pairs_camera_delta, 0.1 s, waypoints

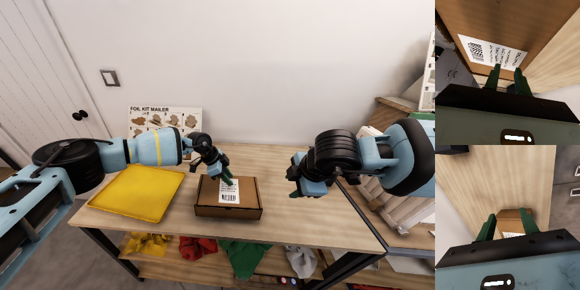R 237 129 462, 1 55 84, -7 83 -55, 50. L 49 137 586, 54 71 46, 7 -58 81, 30. Base. Head 5 35. Camera 1403, 0 -82 -57

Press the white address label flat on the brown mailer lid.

R: position x=+0 y=+1 z=-1 rotation rx=+0.7 ry=+0.1 rz=-0.1 | L: position x=+22 y=+10 z=+0 rotation rx=+0.2 ry=-0.2 rz=+0.2 grip=+1 | base forward=+0 left=+0 turn_left=+0.0 | head pan=+0.2 tilt=+0.0
